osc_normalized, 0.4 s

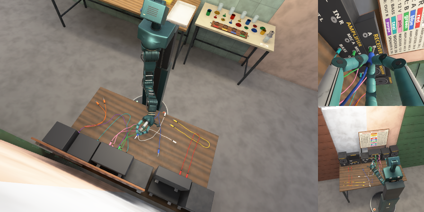R 519 131 222, 97 -21 -10, -9 -73 68, 7, tips 0 -16 151, 9 5 150, -8 5 151. Base. Camera 870 305 1374, -47 -10 -88, -39 91 11

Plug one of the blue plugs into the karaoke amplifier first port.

[0.336, -0.043, -0.399, 0.288, 0.275, 0.117, 0.86, 0.000, 0.000, 0.000, 0.000, 0.000, -0.006, 0.000, 0.000, 0.000, 0.000, 0.000, 0.000]
